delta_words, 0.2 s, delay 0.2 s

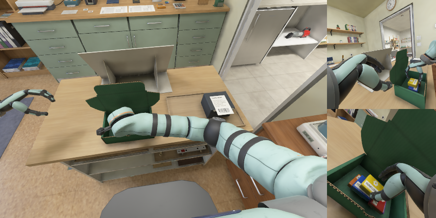R -162 513 320, -12 99 7, -15 -8 99, 45, tips 13 9 105, 18 66 106, 4 67 105. L -401 381 299, 78 63 2, -33 43 -84, 37, tips 13 -14 105, 18 -64 105, 4 -64 105. Base. Head -8 50. Camera 1451, 1 80 61, 100 -1 0

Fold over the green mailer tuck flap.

R right 69 up 37 near 12 tipaway 2 ccw 19 tipright 2 open 9t500496500i500506500m500505500 L right 72 up 22 away 40 tipnear 6 ccw 14 tipright 25 close 10t500495500i500505500m500505500 B500500500 E500500
